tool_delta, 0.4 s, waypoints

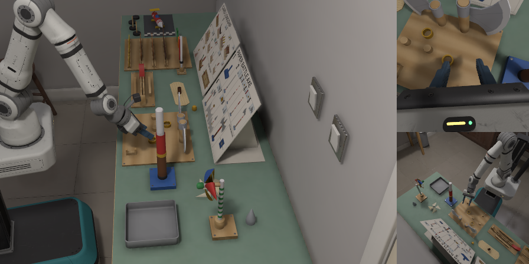R -178 1073 1380, 57 75 32, 51 -1 -86, 50. Base. Camera 1167, 1 61 79, 100 -1 0

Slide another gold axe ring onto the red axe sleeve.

R495455541512496490500
